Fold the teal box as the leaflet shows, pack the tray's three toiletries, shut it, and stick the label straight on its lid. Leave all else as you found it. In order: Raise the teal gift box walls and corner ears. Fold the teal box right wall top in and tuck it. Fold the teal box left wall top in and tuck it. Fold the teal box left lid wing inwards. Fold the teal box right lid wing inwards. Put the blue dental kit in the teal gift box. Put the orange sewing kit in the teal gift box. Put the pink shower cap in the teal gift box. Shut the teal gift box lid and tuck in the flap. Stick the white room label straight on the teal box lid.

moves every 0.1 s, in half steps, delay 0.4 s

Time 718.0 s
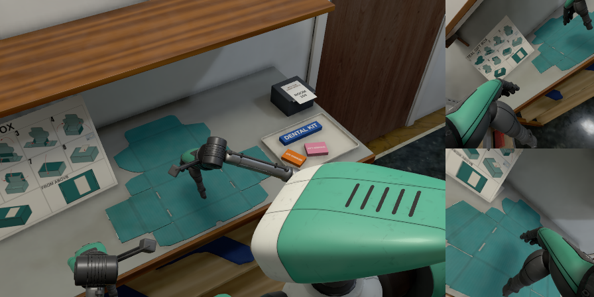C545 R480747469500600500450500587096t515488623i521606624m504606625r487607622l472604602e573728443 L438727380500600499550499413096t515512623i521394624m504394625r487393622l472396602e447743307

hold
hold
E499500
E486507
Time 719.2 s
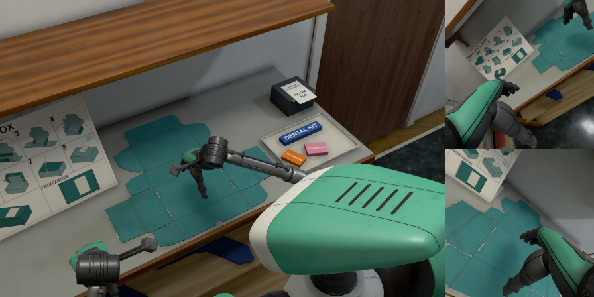C545 R481747470500600500450500587096t515488623i521606624m504606625r487607622l472604602e574728443 L439727381500600499550499413096t515512623i521394624m504394625r487393622l472396602e447743307

hold
hold
hold
hold
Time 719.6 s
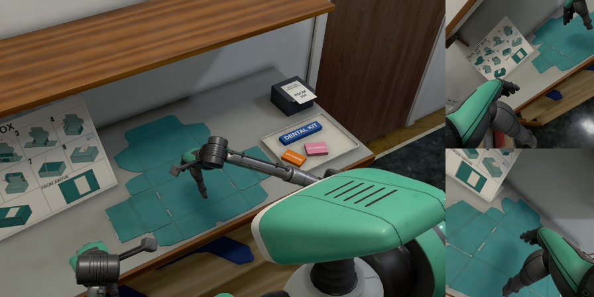C545 R481747470500600500450500587096t515488623i521606624m504606625r487607622l472604602e574728443 L439727381500600499550499413096t515512623i521394624m504394625r487393622l472396602e447743307

hold
Li499500500m500513500r500505501
Li496500500m500539491r500528499l501515506
Li495500500m501556468r501560477l505546502
Li496500500m502546454r502558452l507563477
Lm502522460r505533448l506547454
Lr503507468l504518458
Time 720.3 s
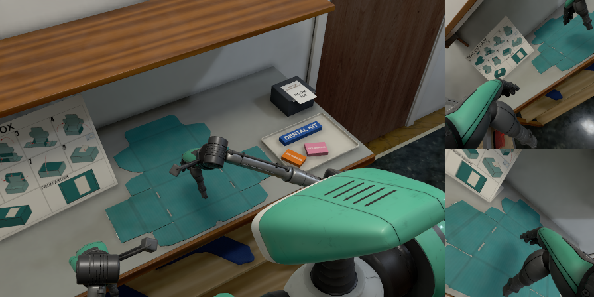C545 R481747470500600500450500587096t515488623i521606624m504606625r487607622l472604602e574728443 L439727381500600499550499413096t515512623i520394624m504402625r487397622l472396602e447743307

Lr500500489
Ll501500496
L499500502r499500499l500499497
L495500509503502499500l500500498
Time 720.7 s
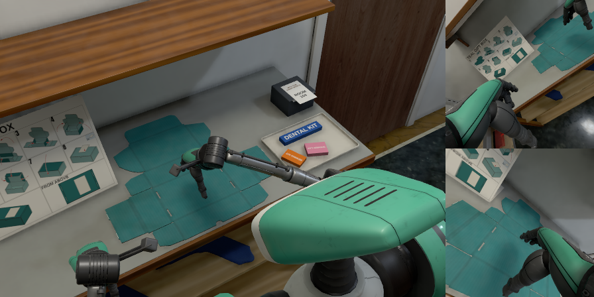C545 R481747470500600500450500587096t515488623i521606624m504606625r487607622l472604602e574728443 L439727381500600499550499413072t515512623i516395624m506456578r490460572l478463573e447743307

L485500526509502496500r500500499
L474504549516504493500e506516525
L461508575524506491500e510522538
L451512596528508491500l500499500e511526548
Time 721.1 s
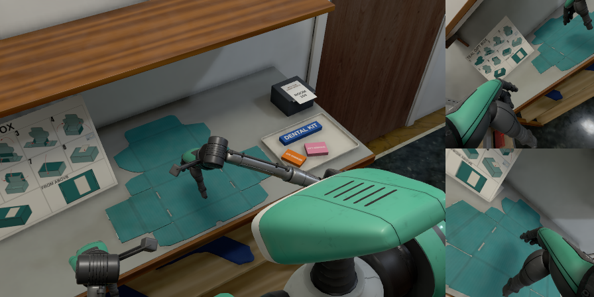C545 R481747470500600500450500587096t515488623i521606624m504606625r487607622l472604602e574728443 L439727381500600499550499413072t515512623i516395624m506456574r490460567l479461561e447743307

L442518615532508493500e513526556
L440524631535508495500e517526566
L443534645537508501500e521526575
L452542657536506505500e524522581
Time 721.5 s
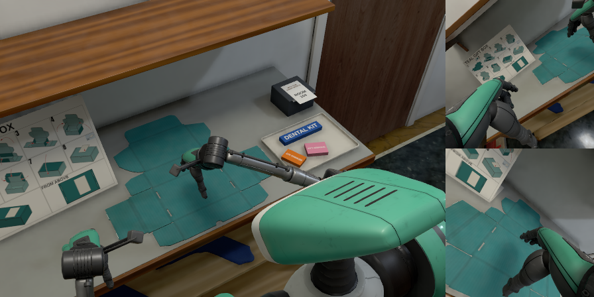C545 R481747470500600500450500587096t515488623i521606624m504606625r487607622l472604602e574728443 L433728393506599512547508412072t515512623i516395624m506456574r490460566l478462560e448745311

L464546664532506512500e527516585
L480548665528506516500
L498548659525506521500
L514544647521506524500
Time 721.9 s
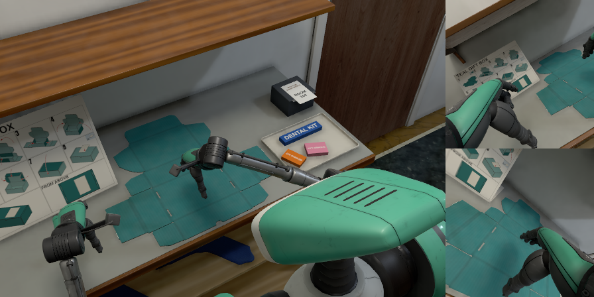C545 R481748470500600500450500587096t515488623i521606624m504606625r487607622l472604602e573728443 L421733422510594534542527413072t515512623i516395624m506456574r490460566l478461560e450750325

L525536632519506527500
L531528613514506527500
L533520591511504525500
L528514567508504521500
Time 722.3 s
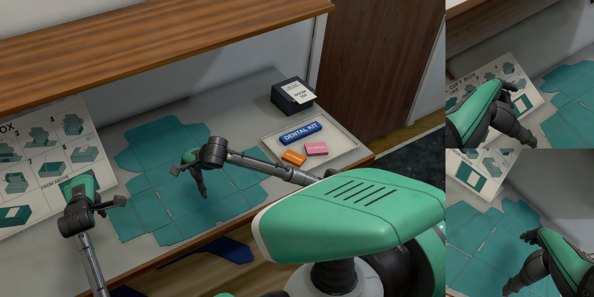C545 R481747470500600500450500587096t515488623i521606624m504606625r487607622l472604602e574728443 L418743456503587549533546417072t515512623i516395624m506456574r490460566l478461560e455751343

L519508543507502516500
L509502519
L504500505
hold
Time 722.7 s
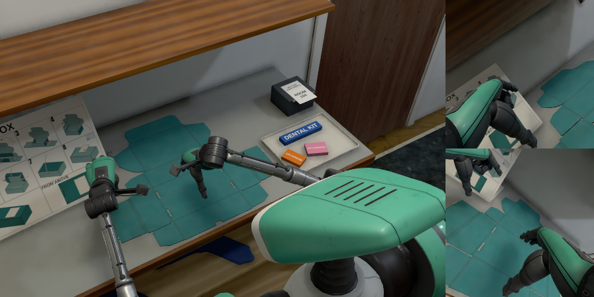C545 R481747470500600500450500587096t515488623i521606624m504606625r487607622l472604602e574728443 L423748478491582557521557421072t515512623i516395624m506456574r490460566l478461560e460749356

hold
R499498502
R498498511498494503500
R497494526498486508500e508512498
R497492549498480515500e513524494
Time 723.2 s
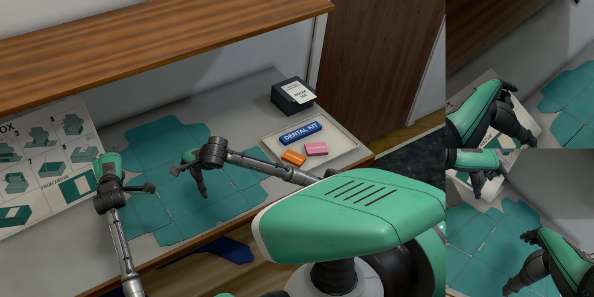C545 R481747470500600500450500587096t515488623i521606624m504606625r487607622l472604602e574728443 L425749482487580559517560422072t515512623i516395624m506456574r490460566l478461560e462748360

R498490571503474523500e518530489
R509490596509472528500e527532490
R526490617517474531500e530536488
R548494637525480533500e534540485
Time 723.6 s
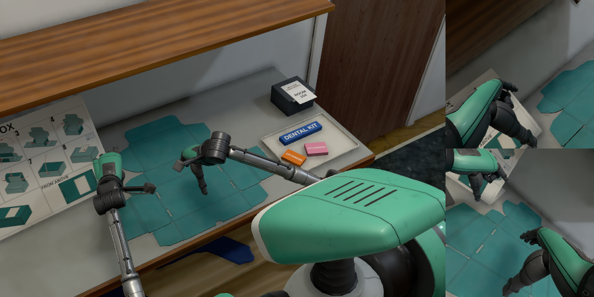C545 R480747473497600499445499583096t515488623i521606624m504606625r487607622l472604602e574728443 L425749482487580559517560422072t515512623i516395624m506456574r490460566l478461560e462748359

R569500647533488531500e536538482
R589506645538498527500e537536480
R599510632539506520500e534534481
R598514610536512514500e529528482
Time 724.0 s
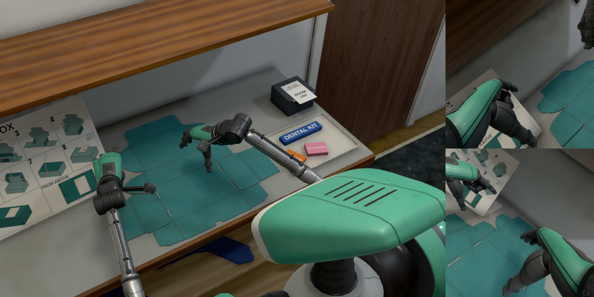C545 R482745494477597504432481571096t515488623i521606624m504606625r487607622l472604602e579735441 L425749482487580559517560422072t515512623i516395624m506456574r490460566l478461560e462748360

R583514583528512507500e522522485
R557510549517510503500e514512492
R527506521509506501500e505508496
L500498500
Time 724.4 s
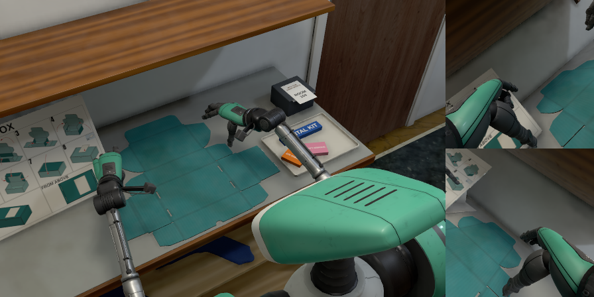C545 R500746524461588527436453561096t515488623i521606624m504606625r487607622l472604602e586742437 L425749482487580559517560422072t515512623i516395624m506456574r490460566l478461560e462748359

R498498499
hold
hold
hold
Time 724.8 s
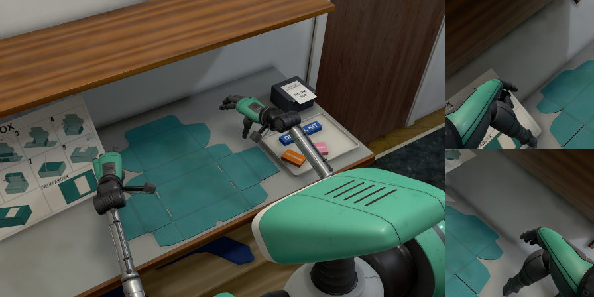C545 R510748533461584538441445559096t515488623i521606624m504606625r487607622l472604602e589745435 L425749482487580559517560422072t515512623i516395624m506456574r490460566l478461560e462748359

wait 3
R501498498 L499504502t500496501i499504501
L499506502t500495502i499510503
L498508503t500480504i500524504m500500497r500500498l501500498
Rt500502501i500498501m500497500r500497500l500498501 L498508503t500494500i500505500m500501500r499500500l501500500
R499504502t500504501m500499500r500496500l500497502 L498510503m500500501r500500501
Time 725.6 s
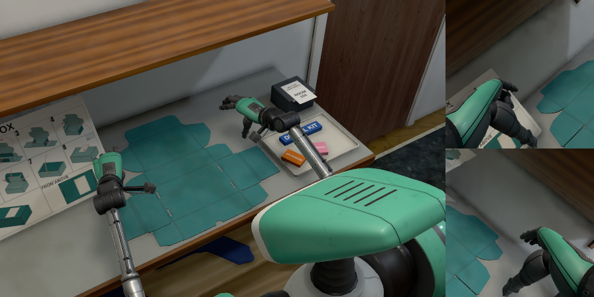C545 R509748533461584539441445559096t515488623i521606624m504606625r487607622l472604602e589745435 L425749482487580559517560422072t515512623i516395624m506456574r490460566l478461560e462748360

R498508503t500514503i500493502m500496500r500495500l500496502 L499508502i500494498r500500501
R495510504t500502501i500497501m500496500l500499501 L499508502
R498510503t500506501i500497501m500498500r500496500l500497502 L498508503t500500499i500503500
R498510503t500516502i500492502m500496501 L498510503t500495500
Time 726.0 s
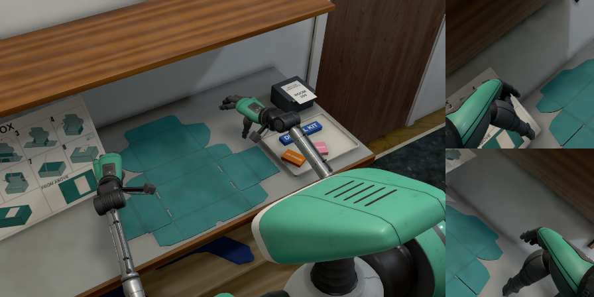C545 R509748533461584539441445559096t515488623i521605624m504606625r487606622l472604603e589745435 L424751483487580559517560422050t515499626i515413628m506456573r490460565l479461559e462748360

R498510503t500502499i500496499m500495500r500496500l500499500 L498508503t500492501i500507501m500500499r500500499l500500499
R497510505t500498499i500495499r500495500l500497501 L498508503t500498500i500502500r500500499l500501500
R498510503t500494498i500501498m500496499r500495500l500495502 L498508503t500496500i500503500r500499500
R498510503t500500499i500498499m500495500r500495500 L498510503500502500500t500491500i500507500r500500499l500500499
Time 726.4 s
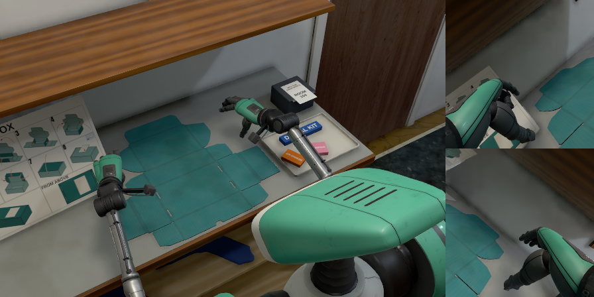C545 R509750534461584539441445559090t515496625i521601626m504602625r488601622l472601604e588745435 L424753484487580559517560422056t515503624i515407625m506456575r490460566l479461560e462748360

R498512503t500502499i500496500m500495500r500495500l500497501 L498508503t500477499i501521499m500500497r500500497l501500498
R498512503t500504500i500495500m500495500r500495500 L496508502t500499500i500502500m500500501r500500501l500499500
R498512503t500505500i500494500m500495500r500495500l500498500 L499510502t500497499i500502499m500500501r500500501l500500501
R498512503t500506500i500495500m500495500r500496500 L499510502t499506500i499493500r500500502
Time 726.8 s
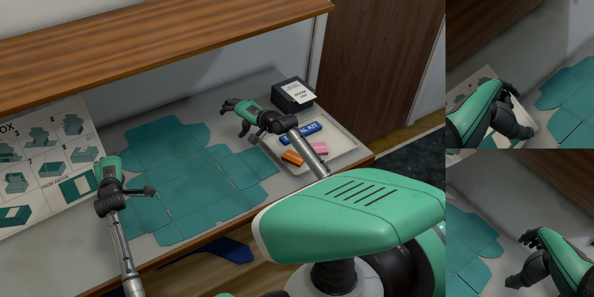C545 R508752535461584539441445559081t515500625i521594626m504596625r488595622l473593608e588744435 L424755484487580559517560422048t515497625i515411626m506456574r490460566l479461560e462748361

R498512503i500495500m500495500r500495500l499499499 L499512502t500499500i499500500
R498512503t500504500m500495500r500497500l499501499 L498512503
R497514505t500509500i500495500m500498500r500496500l499500499 L498514503t500497500i500503500
R497518505t500502500i500498500m500498500r500498500l499506498 L498516503t500495500i501504500
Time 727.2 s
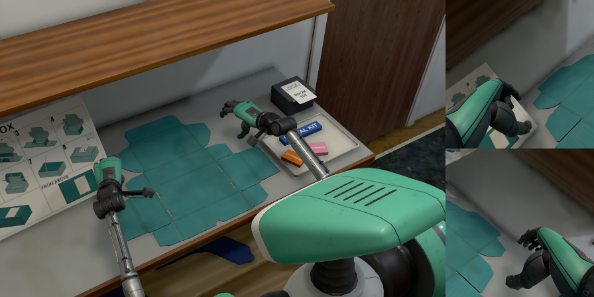C545 R508754536461584539441445559071t515504624i521589625m504590625r488589622l473587610e587744436 L423757485488580559516560422034t515487625i515420626m506456574r490460565l479461559e462747361

R498524503t500502500r500497500l499503498 L498524503t500488499i501511499m500500498r500500498l501499498
R499544502t500509500i500495500m500496500l499501498 L499542502t500499500i500502500m500501500r499500500l501500500
R499560502t500502500i500498500m500498500l499505498 L499558502t500501500m500500501r500500501
R499558502t500504500i500497500l499500498 L500556500t500504500r500500501l500500501
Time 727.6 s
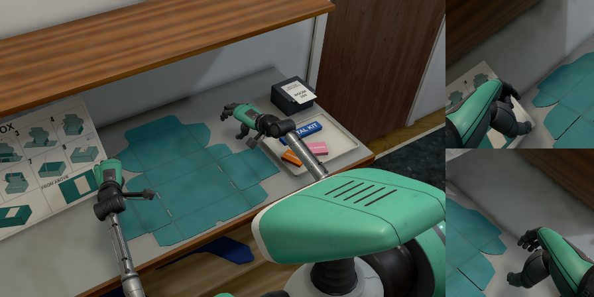C545 R507757537461584539441445559059t515510624i521583625m504584625r488584622l473582611e587744436 L423759486488580559516560422032t515486625i514420626m506456574r490460566l478461559e462747361

R500540500t500496500i500501500m500499500 L498538499
R500520500 L499520497
Lt499504501
Rt500495500 Lt499507501
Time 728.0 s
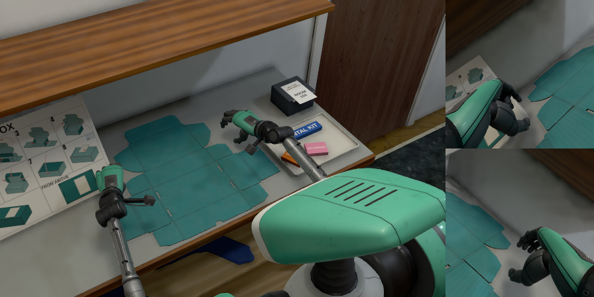C545 R507766537461584539441445559048t515517624i521579625m504582625r488581622l473583610e586745435 L423768486488580559516560422025t515481624i515425626m506457574r490460566l479461559e462747362

Rt500494500 Lt499509502
R499506497t500493500 L504510500t499510501
R499502474 L525504494t499511501
R500498449498498499500t500492501 L545500482t499513501
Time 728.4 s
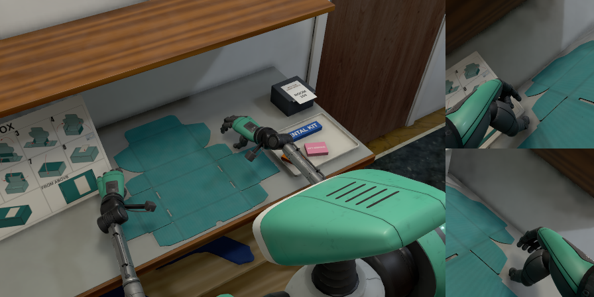C545 R507771537461583539441445559048t515517624i521580625m504581625r488581622l472583609e585745435 L423772486488579559516561422021t516476623i515424626m506456574r490460566l479461559e462747362

R509498433t501492501 L548498461t501514501
R520500433t501492501 L538500446t502513501
R527502434 L530504437t502512501
R525502433t502494500 L528506436
R525504433t503495500 L526508436t503510501
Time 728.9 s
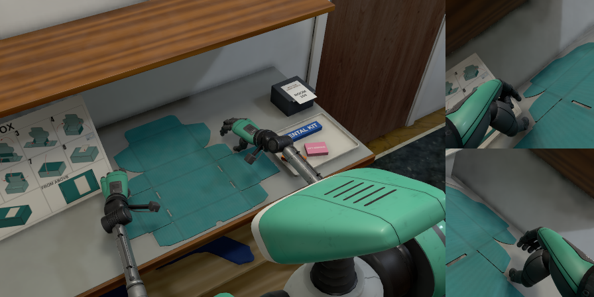C545 R507770533461584538440445559050t514516624i521580625m504581625r488581622l472583609e588749432 L427771485488580559516560422023t513478624i515424626m506456574r490460566l479461559e465751359

R527504434 L527508437
R527504434 L528508436
R527504434t504496500 L528508436t503510500
R525504433e525524441 L527510434t504510500
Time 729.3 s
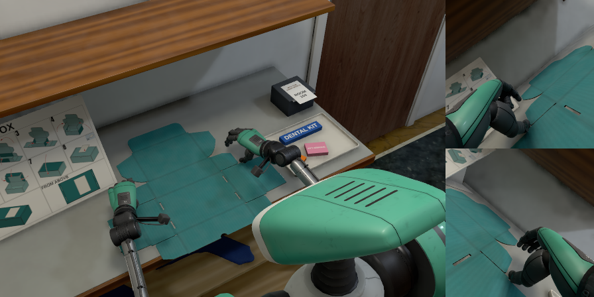C545 R511770519461584539440445559053t513512625i521580625m504581625r488581622l472583609e595757422 L433770473487579560516561422028t513483624i515424626m506456574r490460566l479461559e469759347

R524504440e523520444 L525510441
R514504460t505496500e517512463 L518508462
Lt504510501
R499504497t505497500
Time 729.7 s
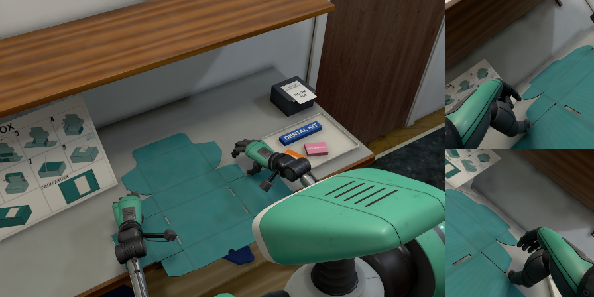C545 R517770506461584539440445559053t513512624i521580625m504581625r488581622l472583609e603763411 L439770460487579560516561422027t514483625i515424626m506456574r490460566l479461559e473764335

Lt505509501
R497500501t505498501 L500506500498500499500
R499488506 L496494502t505509500
R499470506t506495501i500504500m500503500r500503500l500503500 L489480507500502500500t505511500i500498500
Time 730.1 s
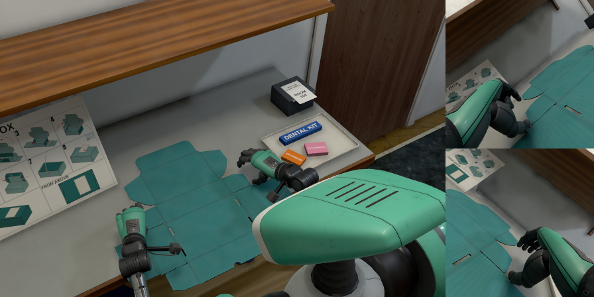C545 R520770498461584539440445558053t514512624i521580625m504581625r488581622l472583609e606765404 L442770452487579560516561422028t514483624i515424626m506456574r490460566l479461559e475765327

R496446486501494498500t505494500i500505500m500505500r500505500l501502501 L476468518503514499500
R494434459502486492500t499498500 L464466523505528499500t499499500
R489456436505474484500t496501499i500502500l501501500 L464480514505538499500t497493500e401440503
R486488425505464480500l500502500 L476496502504542498500t496492500e441458510
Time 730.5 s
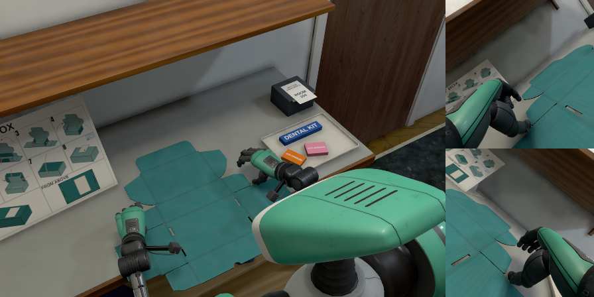C545 R520769498462584538440446559056t515510625i521580625m504581625r488581622l472583609e606765405 L441770452488580559516560422030t515485625i515424626m506456574r490460566l479461559e475765327

R485506415506458478500 L487504499506546497500e470476527
R484510405507454476500t499500500 L492504502508552498500t499497500e482482547
R481510398506450474500 L492504502511558497500
R479510397507450472500 L492502502511560497500
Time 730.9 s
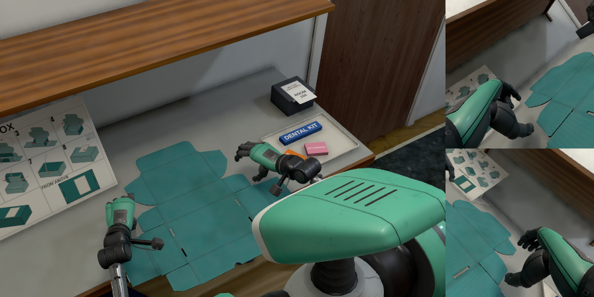C545 R519759491463585536432448551063t518507625i521585625m504586625r488586622l473585610e609763408 L437765456498579562503562421036t517490625i515422626m506456575r490460566l479461559e459757328

R482510404506452474500 L494502503509554496500
R485510415504458477500 L494502503505548499500
R486506425504462481500 L496506502505542499500
R484506421505462480500 L497504501503530499500
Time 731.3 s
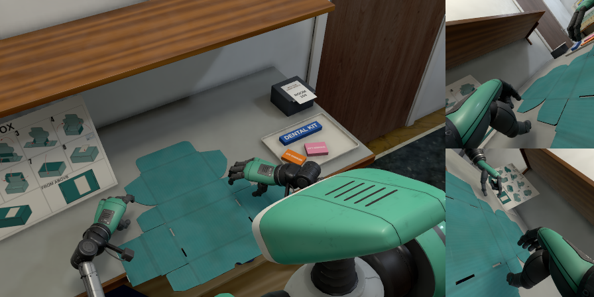C545 R515760472468590529411460524063t516508624i521585625m504586625r488586622l473588610e617760412 L435766456523575562476566428030t515485625i515422626m506456575r490460566l479461559e454752337

R482508408505456475500e471496522 L499502497500514500500
R481510398506452474500 L499502497
R478508395506450474500
R484522416505460480500
